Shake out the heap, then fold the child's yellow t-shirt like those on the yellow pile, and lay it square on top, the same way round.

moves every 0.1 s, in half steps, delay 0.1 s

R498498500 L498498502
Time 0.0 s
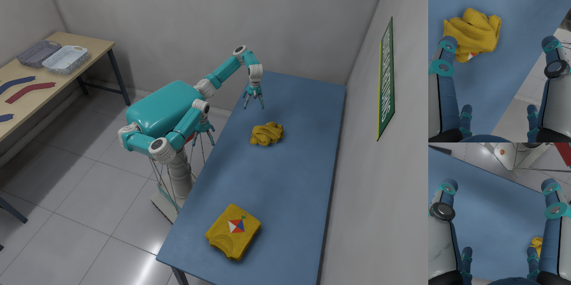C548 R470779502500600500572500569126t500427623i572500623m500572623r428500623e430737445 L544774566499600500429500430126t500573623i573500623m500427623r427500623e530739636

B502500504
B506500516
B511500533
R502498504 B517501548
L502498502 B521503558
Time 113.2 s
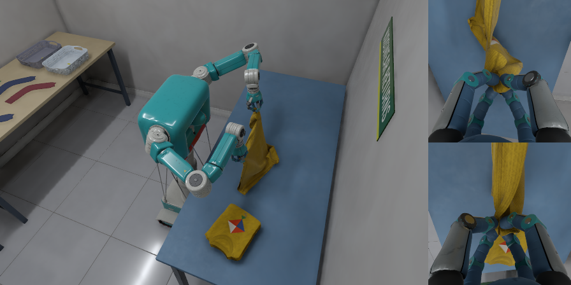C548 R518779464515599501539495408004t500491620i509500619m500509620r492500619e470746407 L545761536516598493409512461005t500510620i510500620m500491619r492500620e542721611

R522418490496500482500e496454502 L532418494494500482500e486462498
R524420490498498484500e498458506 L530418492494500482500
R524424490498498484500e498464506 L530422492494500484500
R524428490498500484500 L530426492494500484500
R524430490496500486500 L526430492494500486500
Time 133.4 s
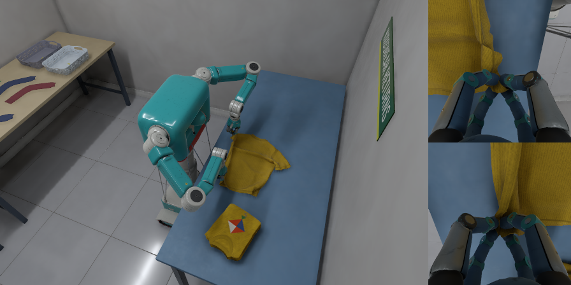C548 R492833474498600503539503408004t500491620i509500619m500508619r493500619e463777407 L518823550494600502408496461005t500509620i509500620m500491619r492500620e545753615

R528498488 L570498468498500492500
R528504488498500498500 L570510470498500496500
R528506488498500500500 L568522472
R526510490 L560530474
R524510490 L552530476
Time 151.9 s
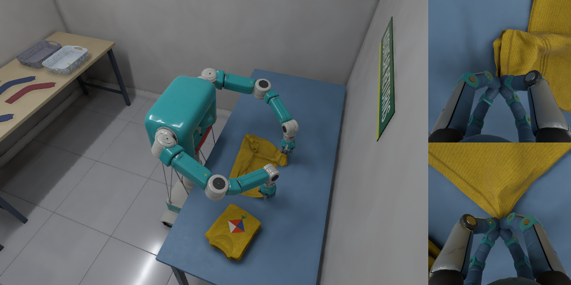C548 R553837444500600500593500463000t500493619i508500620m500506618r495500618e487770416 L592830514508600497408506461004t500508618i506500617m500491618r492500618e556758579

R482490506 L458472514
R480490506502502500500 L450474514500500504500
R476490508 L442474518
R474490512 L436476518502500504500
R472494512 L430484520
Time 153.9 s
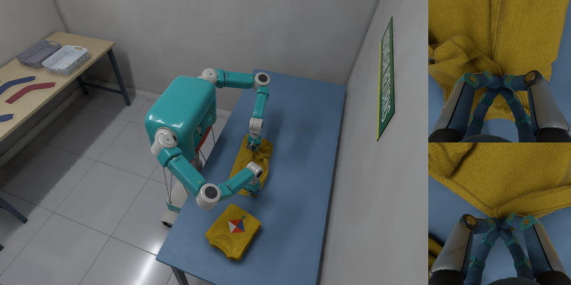C548 R534840451500600500593500462000t500493619i508500620m500506618r495500618e478773407 L544836526500600500408500461004t500508618i506500617m500491618r492500618e556762595

R496500502 L492504502
L496500500
hold
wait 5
L498498504
L498498508
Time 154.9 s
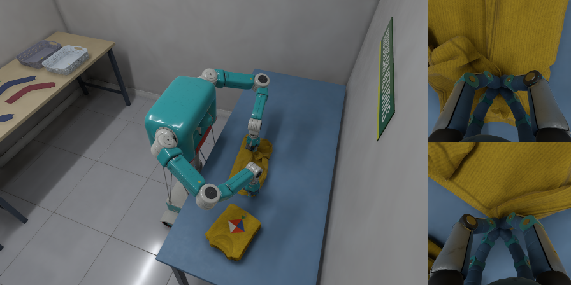C548 R533841451500600500593500462000t500493619i508500620m500506618r495500618e478773407 L543837527500600500408500461004t500508618i506500617m500491618r492500618e556763595

R496498502 L496498514
L496500516
R494498500 L494500520
R494498500 L494500522
L494500524
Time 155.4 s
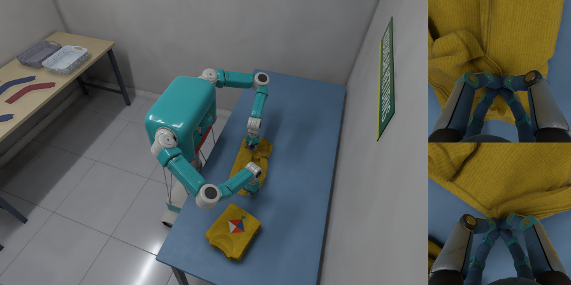C548 R533841451500600500593500462000t500493619i508500620m500506618r495500618e478773407 L542838530500600500408500461004t500508618i506500617m500491618r492500618e555763598

R496500502 L494500524
R494500502 L494500520
L496498516
L496498512
L496498510
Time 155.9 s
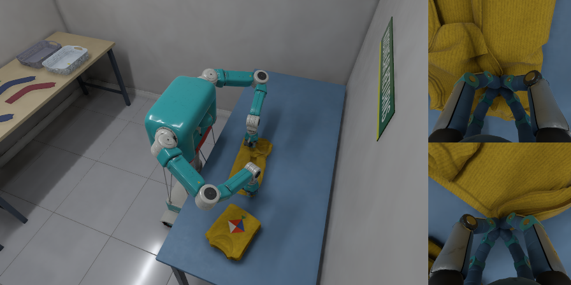C548 R532841451500600500593500462000t500493619i508500620m500506618r495500618e477774407 L541838536500600500408500461004t500508618i506500617m500491618r492500618e555762604

L498498506
hold
hold
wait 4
L498498500498500498500
hold
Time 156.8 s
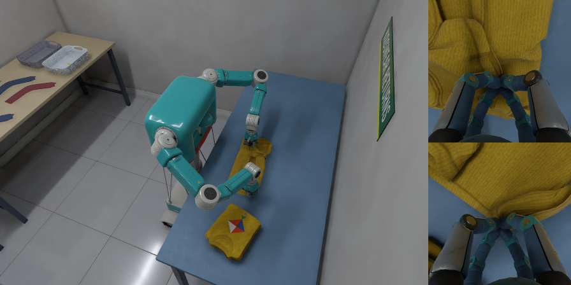C548 R532841451500600500593500462000t500493619i508500620m500506618r495500618e477774407 L541838537500600500408500461004t500508618i506500617m500491618r492500618e555762605

hold
hold
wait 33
R494498502
R490498504500498502500 L498500502
R486500504 L498502502
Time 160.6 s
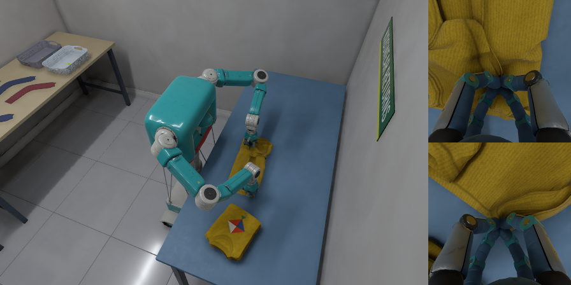C548 R531841452500600500593500463000t500493619i508500620m500506618r495500618e477774407 L541838537501600500408500461004t500508618i506500617m500491618r492500618e555762605

R482500504500500500500 L498504502
R480500504 L496504502
R482500506 L496504502
R486500504
R490498502 L500500500
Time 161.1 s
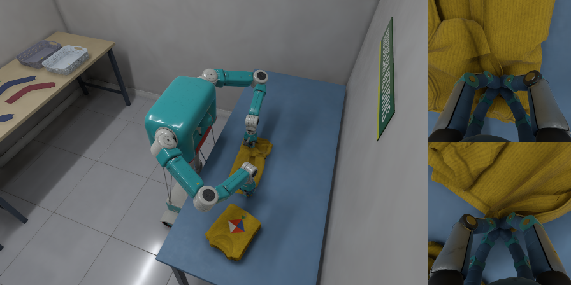C548 R527842453500600500593500463000t500493619i508500620m500506618r495500618e476774405 L540840537500600500408500461004t500508618i506500617m500491618r492500618e554763605

R494498502 L498500500
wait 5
Rt500520484i470500473m500473475r526500476 Lt500482487i476500479m500528477r528500477
Rt500510493i482500487m500485488r514500489 Lt500492495i487500491m500516489r516500489
Rt500493501i503500500m500506501r494500501 Lt500507503i506500503m500497501r496500502
Rt500485504i515500504m500517505r482500505 Lt500514505i516500506m500486504r485500505
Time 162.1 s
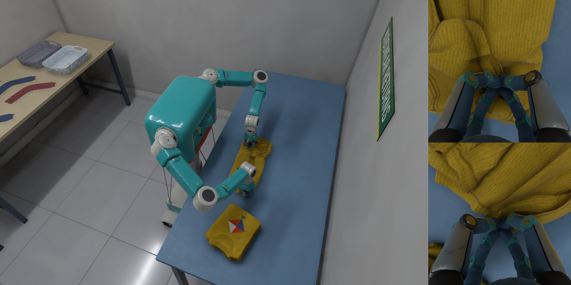C548 R526842453500600500593500463000t500492619i508500620m500506618r494500618e475774405 L540841537501600500408500461005t500509618i507500618m500491619r492500619e554763605

Rt500483504i517500504m500520505r480500506 Lt500516505i519500506m500485504r483500505
Rt500489503m500513504r487500504 Lt500510503i514500504
Rt500497500i507500501m500505501 Lt500503500i506500501m500495501r495500501
Ri504500500r499500500 Li501500500m500498501
Rt500501500
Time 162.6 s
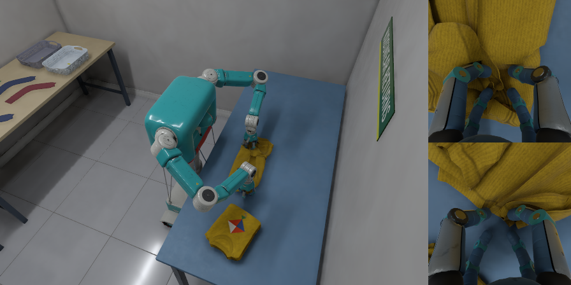C548 R526842453500600500593500463033t500476623i523500623m500523623r477500623e475774405 L540841537501600500408500461034t500524623i524500623m500477623r476500623e554763605

Ri502500501 Lm500499501
hold
Lm500499500
hold
R498492500t500493500i508500500m500507500r493500500 L500494500t500507500i507500500m500491500r493500500
R498480502i509500500 L500486502m500490500
R498466502i509500500m500506500r494500500 L500480502m500490500
R498460502i502500500 L500476502m500497500
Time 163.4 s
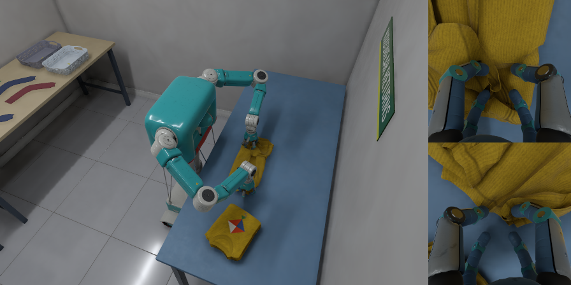C548 R526840453500600500593500463044t500471623i531500623m500528623r472500623e475774405 L540839537501600500408500461047t500529623i529500623m500470623r471500623e554763605

R498458502t500499500i499500500 L500474500m500501500
R498460504 L500470500
R498466506500504500500i498500500 L502470500
R498476506500512500500 L502472500
R496484508502520500500e502492500 L504478500
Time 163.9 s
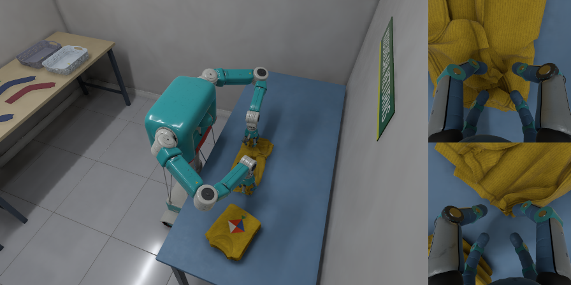C548 R526830454500600500592500461047t500470623i531500623m500530623r470500623e476769403 L541832537500600499408500461048t500530623i530500623m500469623r469500623e555759606

R496486510502524498500 L508482498500504500500
R496486514500526498500 L512484494500508500500
R496486518500530500500 L514484490500508500500
R496486520500532500500 L518484486500508500500
R496486524502534500500 L524486482500508500500
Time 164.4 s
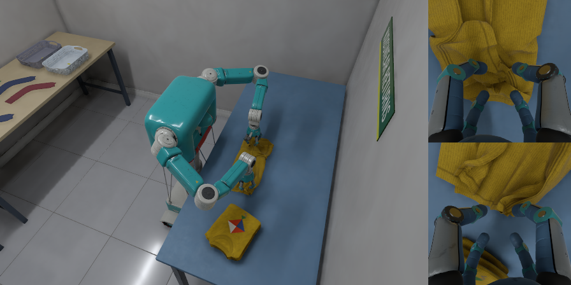C548 R525827457500600501579500439047t500470623i530500623m500530623r470500623e477768404 L544828536500600500406500466048t500530623i530500623m500469623r469500623e555755606

R496486528502534498500 L532486478500508500500
R494488532502536500500 L536486474500510498500
R494490536500536500500 L540486470500510498500
R496492538500536500500 L546488466500510500500
R496490540500534498500 L550490462500508500500
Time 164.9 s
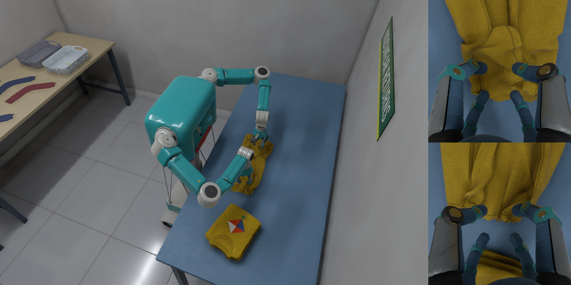C548 R524824467501600501552500415047t500470623i530500623m500530623r470500623e481771409 L556824528500600500403500475048t500530623i530500623m500469623r469500623e557754598

R496492542502532498500 L550492460498508498500
R496494542502532500500 L550492460498508498500
R496494540500530500500e520504524 L550492460500508498500
R496494540500526498500 L548494462500508500500
R496496538502522498500 L544494464500506500500
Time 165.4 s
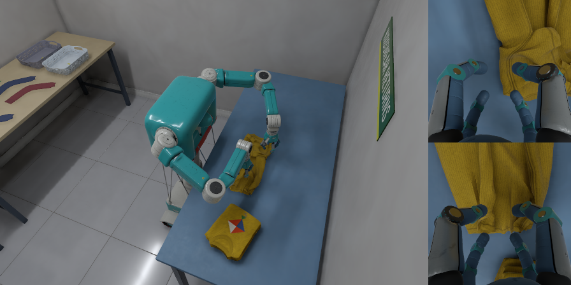C548 R524823477503600501528500404047t500470623i530500623m500530623r470500623e485773414 L569823518501600499402501481048t500530623i530500623m500469623r469500623e557754590

R496496534502520500500 L540494466500504498500
R496496530500518500500 L536496468498504498500
R496496526500516500500 L532498474498504498500
R498498524500514500500 L528496478500504498500
R498498522500512500500 L526496478500504500500
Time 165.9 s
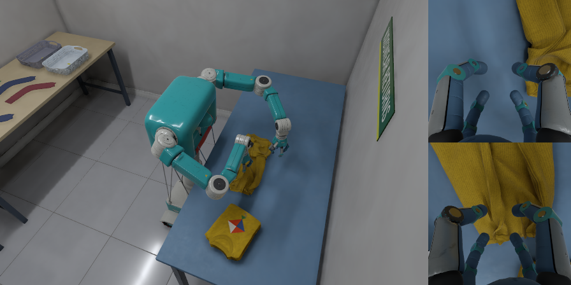C548 R523823485503600502511501401047t500470623i530500623m500530623r470500623e488775420 L579823510501600499401501486048t500530623i530500623m500469623r469500623e556755579

R498498518500510500500 L524496480
R498498514500508500500 L518498486500502498500
R498496508
L500496500
hold
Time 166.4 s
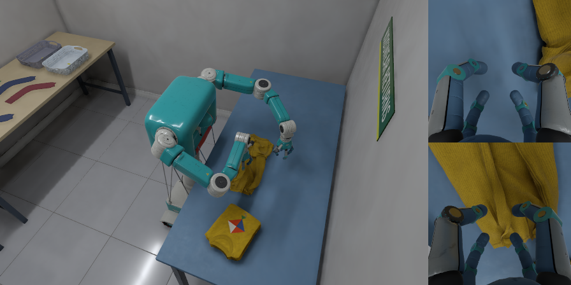C548 R523823488503600501504501400047t500470623i530500623m500530623r470500623e490776424 L584823506501600499401501488048t500530623i530500623m500469623r469500623e555756572

R498498502
L498498500 B500500503
B498500513
B495500529
L496496506 B493500545
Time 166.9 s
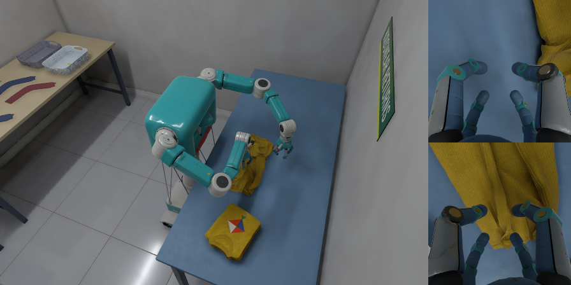C548 R524823490503600501506501400047t500470623i530500623m500530623r470500623e491776425 L584823509501600499401501485048t500530623i530500623m500469623r469500623e554756573

B491502557
R500498502 B490504566
B490505571
L500498502 B490507572
B491510565
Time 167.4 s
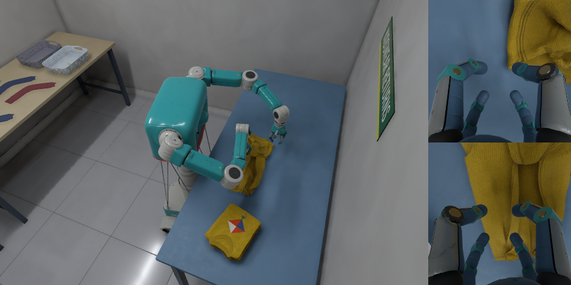C548 R524823507503600502526501404047t500470623i530500623m500530623r470500623e505776435 L579823537502600499406501465048t500530623i530500623m500469623r469500623e538756593

B493512557
B495514544
L502498500 B498516526
hold
R498496498 L498496496
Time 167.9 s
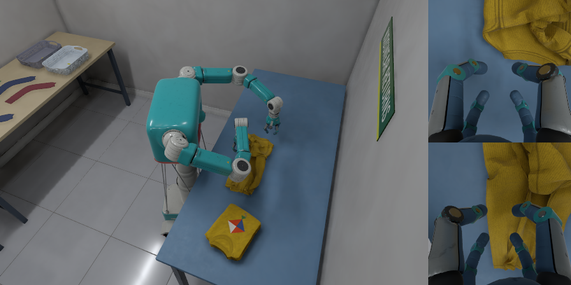C548 R523823517502600502539501408047t500470623i530500623m500530623r470500623e515776444 L574823554502600499411501454048t500530623i530500623m500469623r469500623e524756606

L498496498
R498498500 L498496500
hold
R498498500
hold
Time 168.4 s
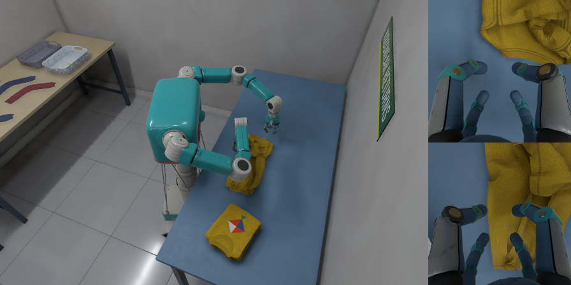C548 R523823517503600502539501408047t500470623i530500623m500530623r470500623e515776445 L574823555502600499412501453048t500530623i530500623m500469623r469500623e523756607

hold
R498502500e496514502 L498502500 B500500500
R498514500e488548506 L498514500e500516500
R494528502e482580510 L496530502e502532502
R500540500e480594512 L500540498e504540498
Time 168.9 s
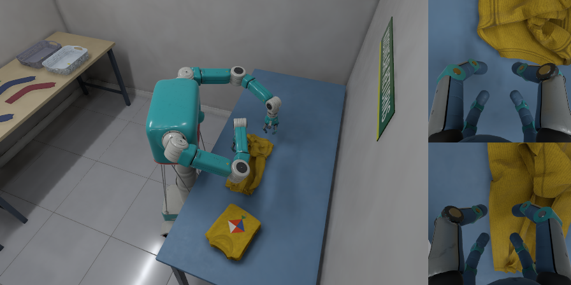C548 R522825518503600502540501408047t500470623i530500623m500530623r470500623e514781446 L572825556502600499412502452048t500530623i530500623m500469623r469500623e522757607

R502540498e478594514 L502540496e504542500
R498524500e478580516 L498522498e502530500
Re478556518 L496504498
L498496500
R498498500 L500496502
